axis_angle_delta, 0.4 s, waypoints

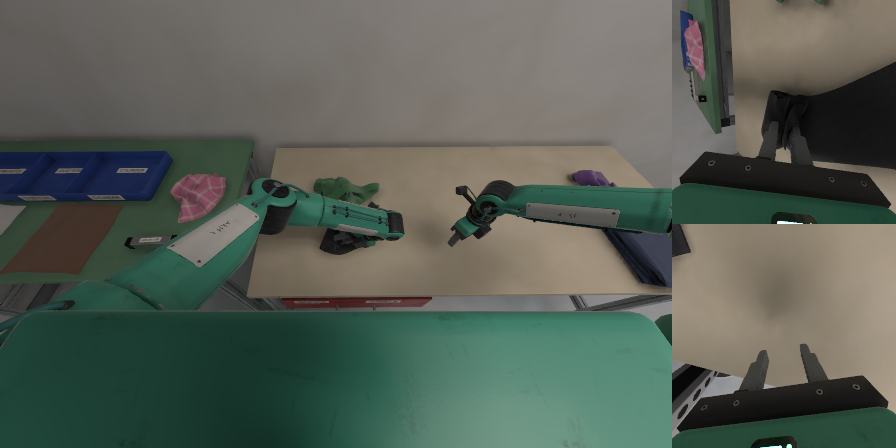R 480 -403 900, -1 0 -100, 50 -87 0, 47. L 513 -14 835, 13 75 -65, -12 -64 -76, 18. Base. Head 0 57. Camera 125 -3 1548, 54 0 -84, 0 -100 0

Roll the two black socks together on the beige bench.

right position: 0.0 0.0 0.0; rotation: 0.33 -0.67 -0.66 0.5
left position: -0.3 -2.4 1.6; rotation: -0.98 0.18 0.00 12.4; gripper: 2.8
base: 0.0 0.0 0.0
head: 0.1 0.0
